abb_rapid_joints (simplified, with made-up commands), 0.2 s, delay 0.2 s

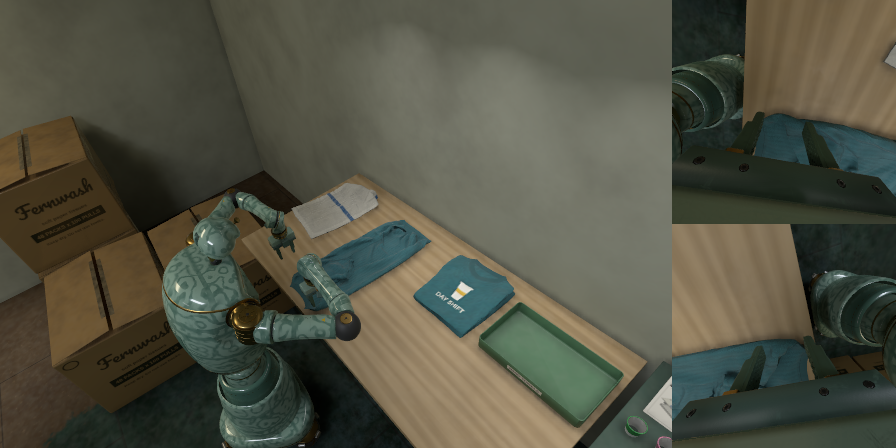R joints 94 42 -84 131 125 -116 39, 376 -143 128, 2 0 -100, -100 2 -2, 54. L joints 96 48 -87 128 123 -112 26, 396 177 126, 1 1 -100, 100 -2 1, 54. Torso joints 266. Base. Camera 34 -1112 1428, 33 67 -67, 82 -55 -14
T_ROB_R: MoveAbsJ [93.7,41.8,-84.2,131.0,124.6,-116.0,38.8], v10, fine, tool0;
T_ROB_R: g_MoveTo 54.0;
T_ROB_L: MoveAbsJ [96.2,48.1,-87.0,128.5,123.3,-112.1,25.8], v10, fine, tool0;
T_ROB_L: g_MoveTo 54.0;
Set_torso [265.6];
Set_base [0.0,0.0,0.0];

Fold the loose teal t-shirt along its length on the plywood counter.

T_ROB_R: MoveAbsJ [87.3,32.1,-88.1,128.0,112.6,-113.9,44.6], v200, fine, tool0;
T_ROB_L: MoveAbsJ [90.0,40.1,-90.4,129.0,111.2,-109.0,32.3], v200, fine, tool0;
Set_base [0.1,0.0,0.0];
